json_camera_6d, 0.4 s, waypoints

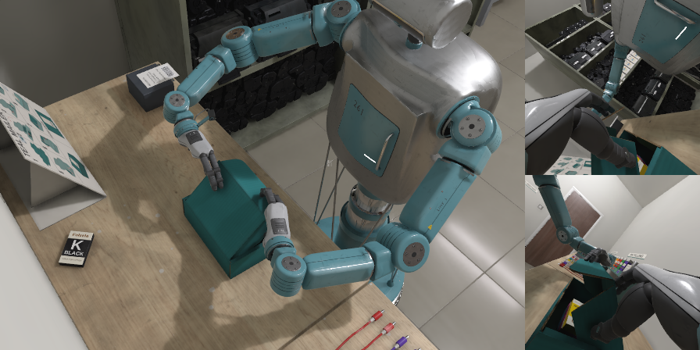R -125 14 1316, 29 91 28, 31 19 -93, 72, tips 15 2 124, 21 89 126, 4 89 125. L 12 99 1250, -28 -1 96, 0 100 1, 83, tips 15 1 125, 21 -95 126, 4 -99 125. Base. Camera 1169, 5 -63 -77
{"right": {"position": [-0.125, 0.014, 1.316], "rotation": [0.905, -0.361, 0.226, 0.308, 0.189, -0.932], "gripper": 0.072, "thumb": [0.015, 0.002, 0.124], "index": [0.021, 0.089, 0.126], "middle": [0.004, 0.089, 0.125]}, "left": {"position": [0.012, 0.099, 1.250], "rotation": [0.959, -0.004, 0.283, 0.000, 1.000, 0.015], "gripper": 0.083, "thumb": [0.015, 0.001, 0.125], "index": [0.021, -0.095, 0.126], "middle": [0.004, -0.099, 0.125]}, "base": [0.000, 0.000, 0.000]}

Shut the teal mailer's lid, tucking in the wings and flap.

{"right": {"position": [-0.128, 0.017, 1.328], "rotation": [0.896, -0.369, 0.248, 0.269, 0.006, -0.963], "gripper": 0.071, "thumb": [0.015, 0.003, 0.125], "index": [0.021, 0.089, 0.126], "middle": [0.004, 0.090, 0.125]}, "left": {"position": [0.015, 0.111, 1.259], "rotation": [0.964, 0.015, 0.267, -0.047, 0.993, 0.112], "gripper": 0.082, "thumb": [0.015, 0.002, 0.125], "index": [0.021, -0.095, 0.125], "middle": [0.004, -0.097, 0.125]}, "base": [0.000, 0.000, 0.000]}
